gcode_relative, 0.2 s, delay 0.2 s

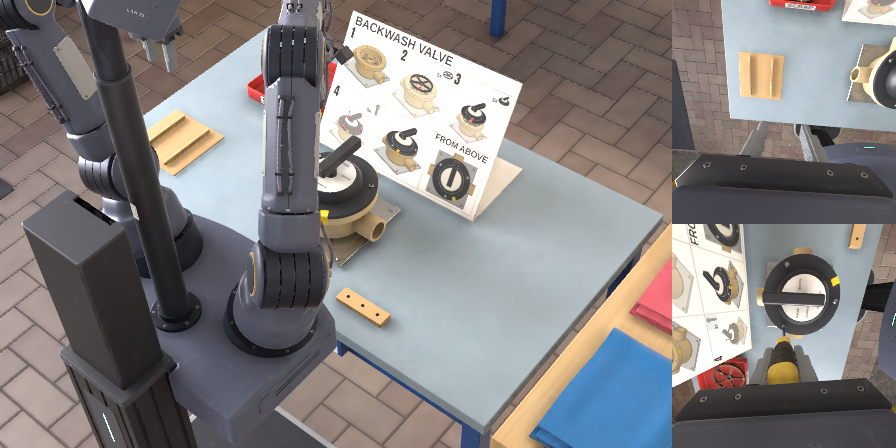R 456 98 257, 0 0 -100, -99 -14 1, 29. L 326 377 306, 0 0 -100, 0 -100 0, 46. Base. Camera -645 -980 1540, 50 47 -73, 65 -76 -5

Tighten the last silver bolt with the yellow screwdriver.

T1 G91 G1 X-0.3 Y-0.7 Z0.5 A0.5 B-0.3 C25.4 S0.0
